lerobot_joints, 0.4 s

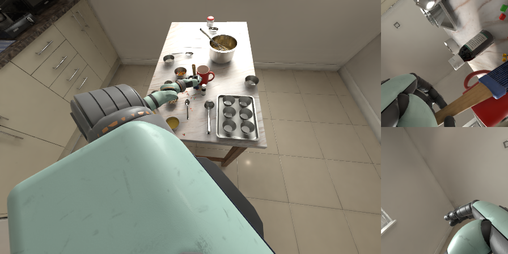R joints 121 51 -76 111 -152 79 -34, 495 55 1396, 50 83 -25, 85 -53 -8, 81, tips 13 -10 103, 18 89 104, 3 90 105. L joints -18 39 8 103 15 2 -58, 427 507 920, 76 64 -14, -65 76 -6, 5, tips 14 -26 91, 15 -51 92, 5 -37 54. Torso joints 306. Head 52 60. Camera 65 54 1416, 25 39 -89, 78 -62 -5
{"right_j1.pos": 121.4, "right_j2.pos": 51.4, "right_j3.pos": -75.7, "right_j4.pos": 111.2, "right_j5.pos": -151.6, "right_j6.pos": 78.9, "right_j7.pos": -34.4, "right_grip.pos": 100, "right_thumb_x.pos": 12.6, "right_thumb_y.pos": -10.3, "right_thumb_z.pos": 103.3, "right_index_x.pos": 17.8, "right_index_y.pos": 89.0, "right_index_z.pos": 104.3, "right_middle_x.pos": 3.4, "right_middle_y.pos": 89.6, "right_middle_z.pos": 105.3, "left_j1.pos": -18.1, "left_j2.pos": 39.3, "left_j3.pos": 8.3, "left_j4.pos": 102.7, "left_j5.pos": 14.7, "left_j6.pos": 2.0, "left_j7.pos": -57.5, "left_grip.pos": 7, "left_thumb_x.pos": 14.5, "left_thumb_y.pos": -25.8, "left_thumb_z.pos": 90.5, "left_index_x.pos": 15.0, "left_index_y.pos": -50.5, "left_index_z.pos": 91.5, "left_middle_x.pos": 5.2, "left_middle_y.pos": -37.3, "left_middle_z.pos": 53.8, "t1.pos": 306.3, "pan.pos": 51.6, "tilt.pos": 60.3}

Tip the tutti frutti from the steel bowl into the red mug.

{"right_j1.pos": 121.4, "right_j2.pos": 51.5, "right_j3.pos": -75.7, "right_j4.pos": 111.3, "right_j5.pos": -151.6, "right_j6.pos": 78.8, "right_j7.pos": -34.4, "right_grip.pos": 100, "right_thumb_x.pos": 12.6, "right_thumb_y.pos": -10.3, "right_thumb_z.pos": 103.3, "right_index_x.pos": 17.8, "right_index_y.pos": 89.0, "right_index_z.pos": 104.3, "right_middle_x.pos": 3.4, "right_middle_y.pos": 89.6, "right_middle_z.pos": 105.3, "left_j1.pos": -23.2, "left_j2.pos": 28.6, "left_j3.pos": 11.4, "left_j4.pos": 112.2, "left_j5.pos": 12.0, "left_j6.pos": -4.4, "left_j7.pos": -59.8, "left_grip.pos": 0, "left_thumb_x.pos": 15.1, "left_thumb_y.pos": -29.7, "left_thumb_z.pos": 89.3, "left_index_x.pos": 15.9, "left_index_y.pos": -47.4, "left_index_z.pos": 90.4, "left_middle_x.pos": 5.1, "left_middle_y.pos": -37.3, "left_middle_z.pos": 53.8, "t1.pos": 306.2, "pan.pos": 51.5, "tilt.pos": 60.2}
